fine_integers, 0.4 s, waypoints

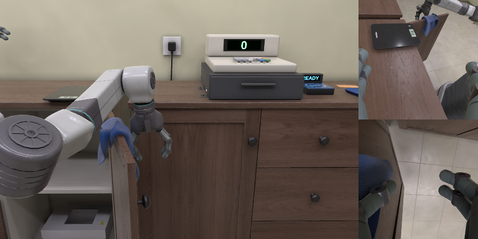R 731 -322 685, 19 5 -98, 81 -57 13, 58, tips 0 -39 145, 12 36 146, -12 36 146. L 519 322 1029, 28 -84 -47, -90 -40 17, 126, tips 0 75 145, 12 -74 147, -12 -74 147. Camera 191 -961 1060, 68 66 -30, 70 -72 0
73113,-32198,68535,27341,14291,3025,5760,0,-3865,14518,1152,3611,14635,-1151,3598,14641,51859,32196,102938,19317,-11231,10116,12610,0,7515,14544,1151,-7410,14652,-1151,-7410,14652

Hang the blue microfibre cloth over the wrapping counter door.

74311,-32751,69776,27166,14222,3277,5548,0,-3708,14551,1152,3551,14649,-1151,3542,14633,51867,32184,102934,19317,-11243,10124,12610,0,7516,14543,1152,-7410,14652,-1152,-7410,14652
